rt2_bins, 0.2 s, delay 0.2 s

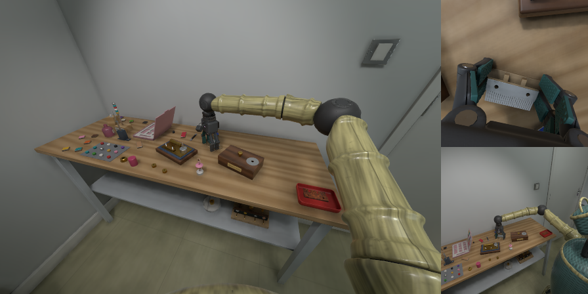R 814 33 17, 0 0 -100, 86 51 0, 79. Head -2 35. Camera 138 -3 468, 82 -2 -57, -3 -100 0

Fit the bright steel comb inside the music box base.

0 128 129 156 128 127 137 94 128 128
